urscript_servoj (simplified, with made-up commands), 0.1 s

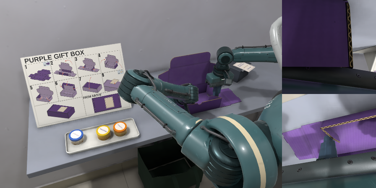R joints 88 27 -95 87 89 -84 62, 497 -104 887, -2 0 -100, 5 100 0, 0. L joints 97 24 -124 103 37 -64 98, 563 108 866, 71 7 -70, 4 99 14, 15. Torso joints 367. Base. Camera -182 501 1569, 74 -26 -62, -34 -94 -1
right: servoj([1.5313, 0.4706, -1.6664, 1.5103, 1.5594, -1.4619, 1.0889])
right: rq_move(255)
left: servoj([1.6895, 0.4144, -2.1555, 1.7931, 0.6510, -1.1172, 1.7071])
left: rq_move(219)
set_torso([0.367])
set_base([0.000, 0.000, 0.0000])

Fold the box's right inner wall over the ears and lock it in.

right: servoj([1.5389, 0.4593, -1.6706, 1.4937, 1.5711, -1.4603, 1.0820])
left: servoj([1.6687, 0.3959, -2.1685, 1.7720, 0.6198, -1.1254, 1.7232])
left: rq_move(226)
set_torso([0.364])
set_base([0.000, 0.000, -0.0002])
